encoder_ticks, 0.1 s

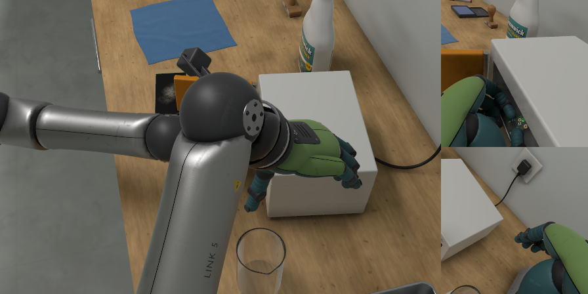R joints 65 35 -46 98 45 -92 39, 627 -180 232, 0 0 -100, 100 7 0, 96, tips 15 -12 123, 21 106 124, 4 106 125, -13 107 122, -28 104 102. L joints 38 1 -42 74 -23 -73 122, 709 29 40, 64 -34 -69, -47 -88 0, 6, tips 18 -31 107, 18 -60 109, 6 -43 68, -10 -41 60, -21 -40 54. Camera 402 -499 777, 24 58 -78, 92 -39 -2
2786,2442,1527,3163,2562,997,2487,96,15,-12,123,21,106,124,4,106,125,-13,107,122,-28,104,102,2476,2055,1569,2890,1781,1221,3434,6,18,-31,107,18,-60,109,6,-43,68,-10,-41,60,-21,-40,54

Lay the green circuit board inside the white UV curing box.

2786,2442,1527,3163,2562,997,2487,96,15,-12,123,21,106,124,4,106,125,-13,107,122,-28,104,102,2491,2042,1571,2851,1778,1239,3441,0,17,-33,105,19,-55,106,6,-43,67,-10,-41,60,-20,-41,55
